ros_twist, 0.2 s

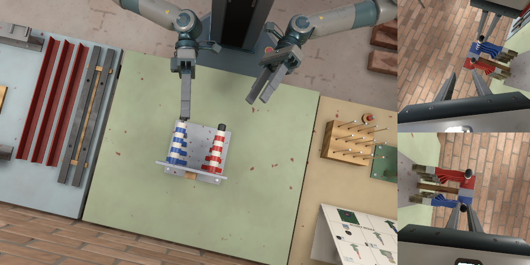R 455 -90 245, 98 19 1, -1 0 100, 21. L 370 95 254, 92 -33 18, 0 -49 -87, 50. Base. Camera 594 -15 1166, -10 -3 -99, -22 98 -1

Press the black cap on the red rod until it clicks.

right_twist: {linear: {x: 0.002, y: -0.001, z: 0.001}, angular: {x: 0.00, y: 0.00, z: 0.00}}
right_gripper: {position: 0.000}
left_twist: {linear: {x: 0.000, y: 0.000, z: 0.000}, angular: {x: 0.00, y: 0.00, z: 0.00}}
left_gripper: {position: 0.050}
cmd_vel: {linear: {x: 0.000, y: 0.000}, angular: {z: 0.00}}
